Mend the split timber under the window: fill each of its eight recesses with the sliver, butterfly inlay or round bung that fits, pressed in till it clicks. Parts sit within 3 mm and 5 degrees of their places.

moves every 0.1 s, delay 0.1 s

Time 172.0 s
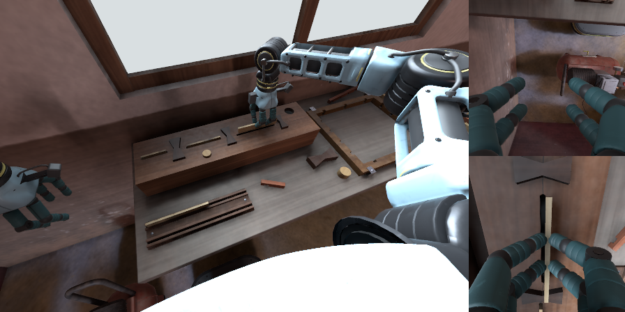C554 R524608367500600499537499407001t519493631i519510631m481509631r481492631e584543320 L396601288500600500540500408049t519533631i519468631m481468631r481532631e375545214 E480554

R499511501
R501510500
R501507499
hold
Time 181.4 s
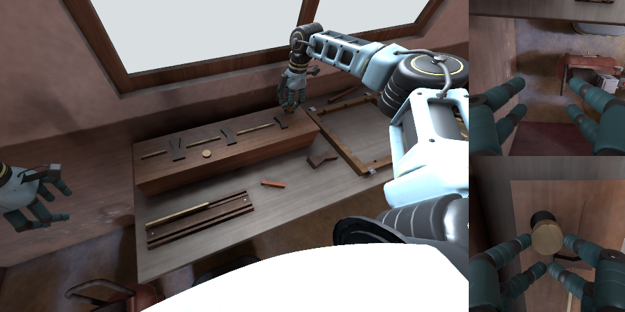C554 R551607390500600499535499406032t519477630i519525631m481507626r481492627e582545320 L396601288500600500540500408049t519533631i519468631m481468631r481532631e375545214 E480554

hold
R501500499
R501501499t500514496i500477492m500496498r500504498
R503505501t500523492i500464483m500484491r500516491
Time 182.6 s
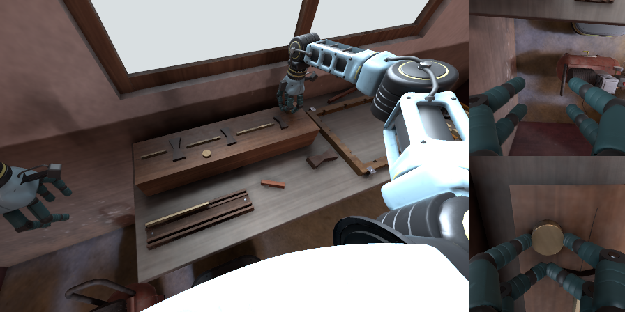C554 R552614392500600500535500406030t519478630i519525631m481505625r481495625e581548321 L396601288500600500540500408049t519533631i519468631m481468631r481532631e375545214 E480554

R501510500
R501505499
R501502499
hold
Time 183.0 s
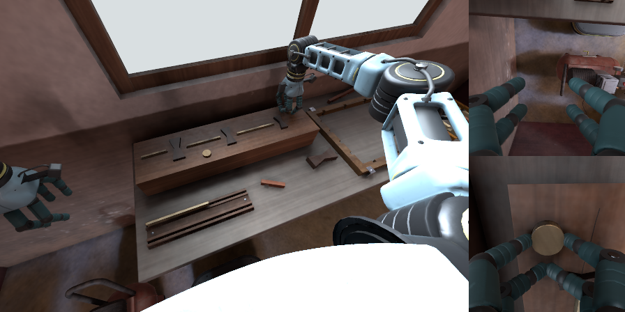C554 R552615393501600501535500406030t519478630i519524631m481505625r481495625e580549322 L396601288500600500540500408049t519533631i519468631m481468631r481532631e375545215 E480554

hold
hold
R501501499t500522491i500464482m500483489r500518489
R501500500t500508498i500487496m500494497r500506497
R501499500t500499500i500501500m500501500r500499500
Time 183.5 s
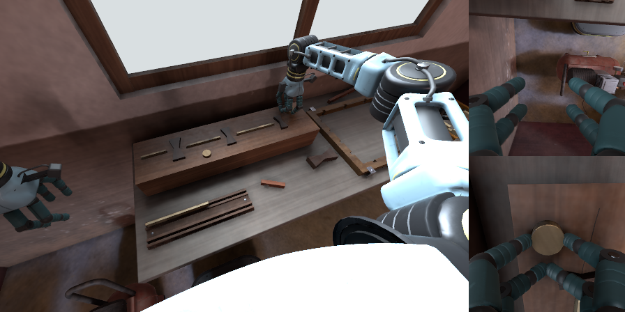C554 R552615392501600500535500406031t519478630i519525631m481505625r481495625e580549322 L396601288500600500540500408049t519533631i519468631m481468631r481532631e375545214 E480554

R501497499t500497500i500503500m500503500r500497500
R502491498t500495500i500504500m500504500r500495500
R502485498t500492500i500506500m500516503r500485503
R501486498t500494501i500504500m500518505r500483505
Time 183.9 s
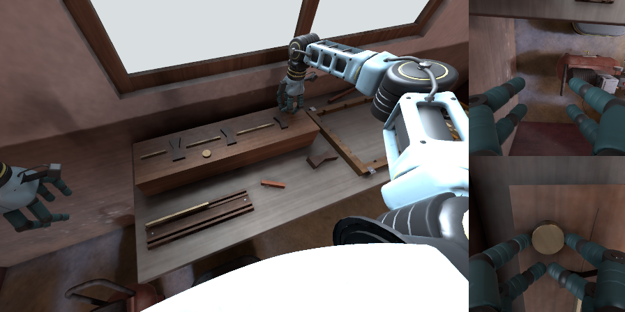C554 R553613392500600500535500406039t519474630i519529631m481509626r481490626e581548321 L396601288500600500540500408049t519533631i519468631m481468631r481532631e375545214 E480554

Rt500498501i500499500m500516504r500485504
Rm500510503r500490503
Rm500506501r500494501
Rt500501500
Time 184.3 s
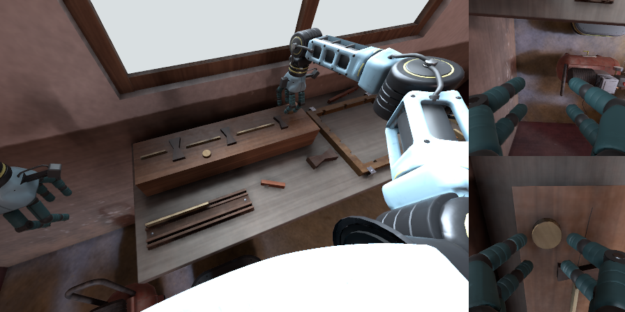C554 R553611392500600500535500406044t519470631i519530631m481526630r481474631e581547321 L396601288500600500540500408049t519533631i519468631m481468631r481532631e375545214 E480554

Rt500506500i500494500m500495500r500506500
Rt500512500i500488500m500489500r500512500
Rt500512500i500488500m500489500
Rt500512500i500488500m500489500r500511500
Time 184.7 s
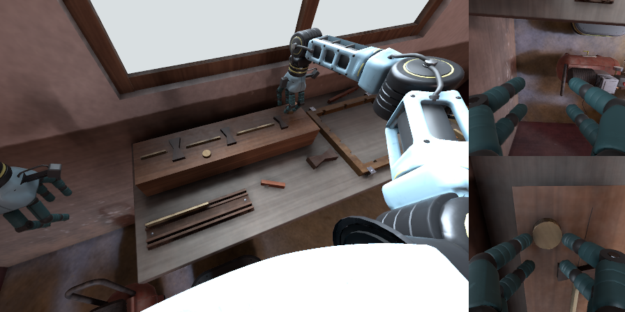C554 R553611392500600500535500406028t519478631i519523631m481521631r481479631e581547321 L396601288500600500540500408049t519533631i519468631m481468631r481532631e375545214 E480554

Rt500504499i500493498m500495499r500506498
Rt500513495i500480492m500481493r500520492
Rt500503499i500495499m500497499r500504499
Rt500511496i500485494m500486494r500514494
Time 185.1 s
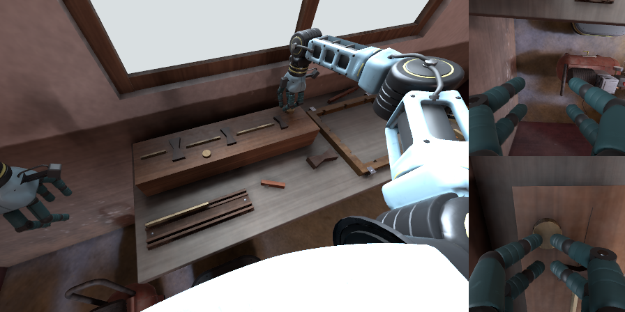C554 R553611392500600500535500406001t519491629i519508628m481508628r481493628e581547321 L396601288500600500540500408049t519533631i519468631m481468631r481532631e375545214 E480554

Rt500495502i500506503m500505503r500494503
Rt500503499i500495498m500493498r500506498
R500500499t500496502i500507503m500505503r500494503
R500503499m500504502
R500507499i500506503
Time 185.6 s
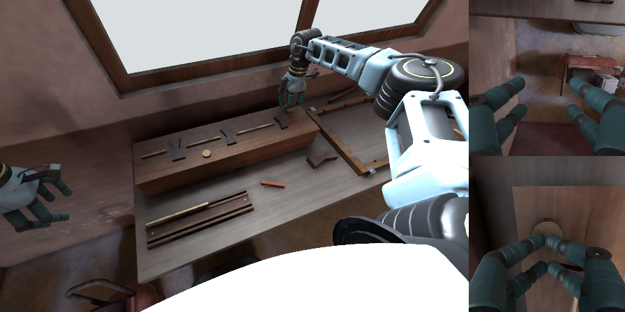C554 R553611392500600500535500406000t519491629i519506628m481508629r481493629e581547321 L396601288500600500540500408049t519533631i519468631m481468631r481532631e375545214 E480554

R501511499
R501514499t500499501
R501519499
R501522499t500499501
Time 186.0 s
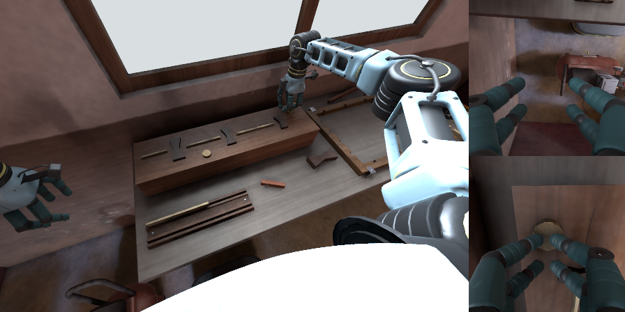C554 R553612392500600501535500406006t519489630i519511630m481512631r481489631e581548322 L396601288500600500540500408049t519533631i519468631m481468631r481532631e375545214 E480554

R501519499
R502518499i500503502
R502513499t500501500i500500501m500497499r500503499
R502508499t500504499i500495499m500491497r500508497
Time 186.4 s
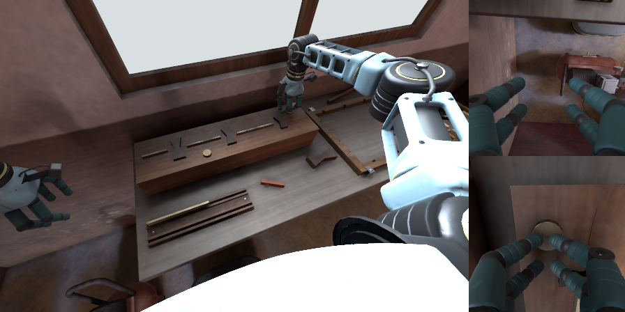C554 R553614394502600502535502406006t519488630i519510629m481512631r481489631e580549323 L396602289500600500540500408049t519533631i519468631m481468631r481532631e376545216 E480554

R502507499t500508497i500489496m500486494r500514494
Rt500509497i500487495m500487494r500513494
Rt500507498i500491496m500491495r500510495
Rt500496503i500508503m500506502r500494502
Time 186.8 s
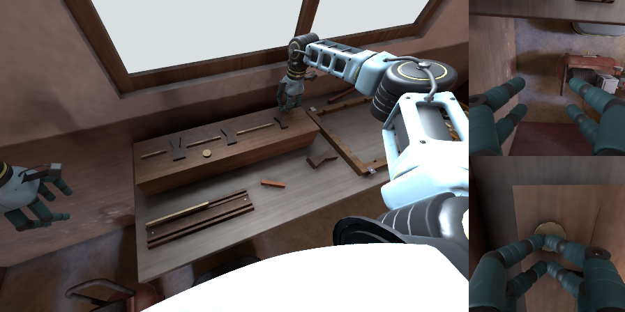C554 R552614393501600501535501406000t519492628i519504628m481506629r481494629e581548321 L396602288500600500540500408049t519533631i519468631m481468631r481532631e376545214 E480554

Rt500495503
R502505497t500488503i500514503m500512502r500488502
R502502498t500474502i500526502m500522501r500478501
R501497499t500464501i500537501m500526501r500474501
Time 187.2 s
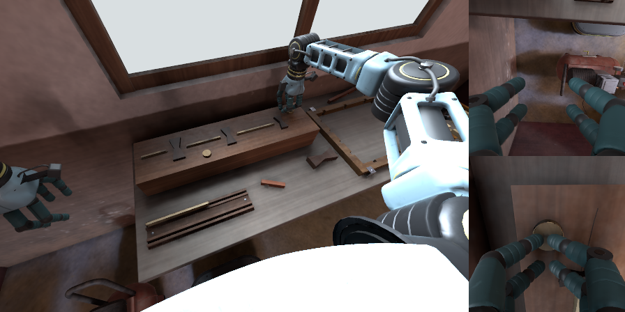C554 R553613393501600501535501406004t519488630i519509629m481512631r481488630e581548322 L396601288500600500540500408049t519533631i519468631m481468631r481532631e375545215 E480554

R501488498t500462499i500538499
R502478495t500489499i500518499
R507467482t500504500i500501500
R511462470t500510501i500494501e531482483
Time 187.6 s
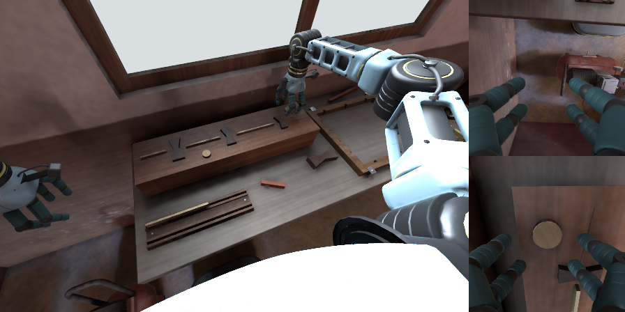C554 R553610391501600500535500406077t519452630i519545630m481536632r481464632e582547320 L396601288500600499540500408049t519533631i519468631m481468631r481532631e375545213 E480554

R515462460i500494501
R516466457
R514473462
R510480471
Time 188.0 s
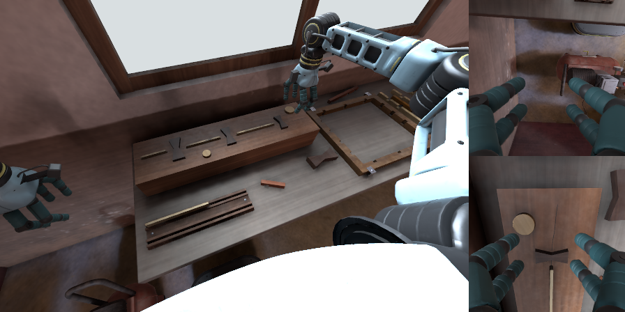C554 R557598381500600501535501406062t519461631i519539631m481537632r481463631e595542313 L396601288500600500540500408049t519533631i519468631m481468631r481532631e375545214 E480554

R506488483
hold
R501498497
hold
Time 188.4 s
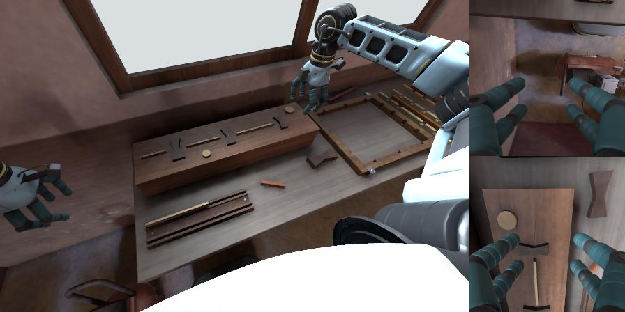C554 R559593373500600501535500406061t519461631i519539631m481537632r481463631e600541308 L396601288500600500540500408049t519533631i519468631m481468631r481532631e375545214 E480554

hold
hold
hold
hold
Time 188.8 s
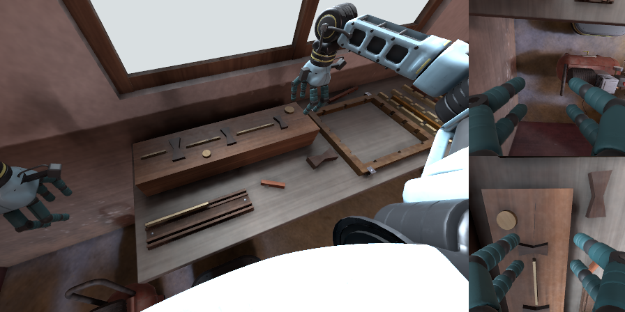C554 R559593373500600500535500406061t519461631i519539631m481537632r481463631e600541308 L396601288500600500540500408049t519533631i519468631m481468631r481532631e375545214 E480554

hold
hold
hold
hold
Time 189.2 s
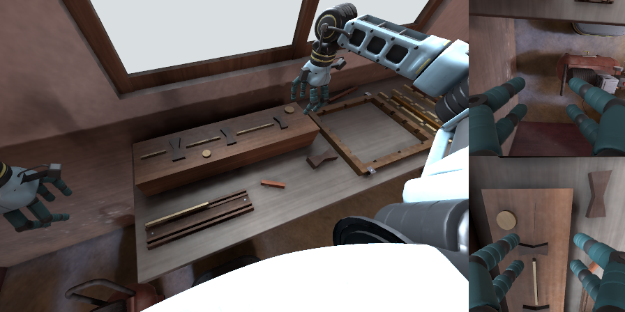C554 R559593373500600500535500406061t519461631i519539631m481537632r481463631e600541308 L396601288500600500540500408049t519533631i519468631m481468631r481532631e375545214 E480554

done
